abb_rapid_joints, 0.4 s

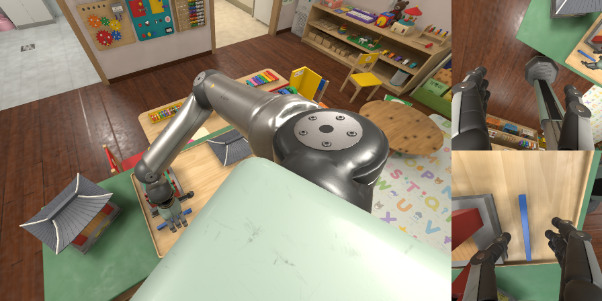R joints 73 30 -119 100 -54 -20 1, 408 -153 55, 0 1 -100, -91 41 1, 61, tips 0 -38 150, 23 51 152, 0 40 151, -23 47 151. L joints -28 133 38 132 -64 27 -107, 404 270 443, 0 0 -100, 0 -100 0, 126, tips 0 76 145, 23 -74 147, 0 -74 147, -23 -74 147. Torso joints 876. Base. Head -55 53. Camera 97 -60 834, 34 -49 -80, -82 -57 0
T_ROB_R: MoveAbsJ [72.7,30.5,-118.7,99.7,-54.4,-20.5,0.6], vmax, fine, tool0;
T_ROB_R: g_MoveTo 60.6;
T_ROB_R: Set_thumb [0.0,-37.8,150.0];
T_ROB_R: Set_index [23.0,51.1,151.7];
T_ROB_R: Set_middle [0.0,40.4,151.5];
T_ROB_R: Set_ring [-23.0,47.5,151.4];
T_ROB_L: MoveAbsJ [-28.3,133.3,37.8,132.1,-63.7,27.2,-106.8], vmax, fine, tool0;
T_ROB_L: g_MoveTo 126.1;
T_ROB_L: Set_thumb [0.0,75.7,144.9];
T_ROB_L: Set_index [23.0,-74.1,146.5];
T_ROB_L: Set_middle [0.0,-74.1,146.5];
T_ROB_L: Set_ring [-23.0,-74.1,146.5];
Set_torso [876.5];
Set_base [0.0,0.0,0.0];
Set_head [-55.0,53.3];

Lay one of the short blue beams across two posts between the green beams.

T_ROB_R: g_MoveTo 126.1;
T_ROB_R: Set_thumb [0.0,-75.5,145.2];
T_ROB_R: Set_index [23.0,97.4,133.9];
T_ROB_R: Set_middle [0.0,73.8,146.3];
T_ROB_R: Set_ring [-23.0,99.6,131.5];
